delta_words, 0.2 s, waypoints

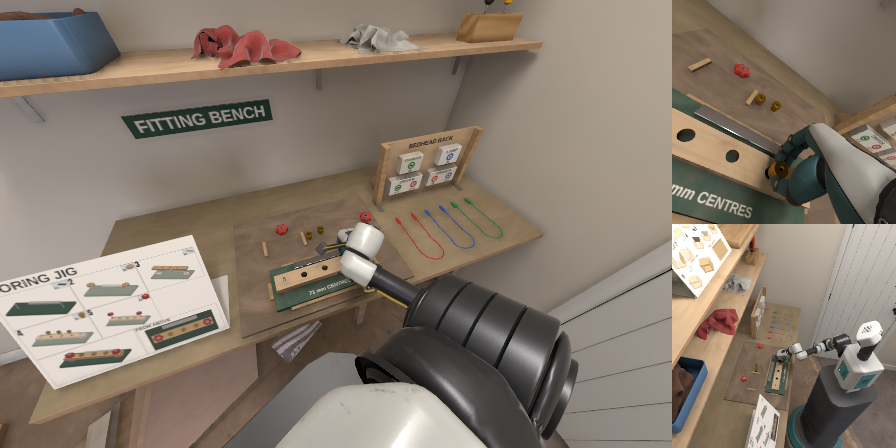R 29 602 433, 0 100 0, -23 0 97, 17, tips 16 29 124, 24 61 125, 6 62 125, -10 42 56, -22 42 51. Base. Head -42 46. Camera 699, 0 72 69, 100 0 0

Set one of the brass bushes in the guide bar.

R left 1 down 4 tipaway 1 tipleft 1 close 15t502524491i498488496m500487494r500500500l500500500 B500500500
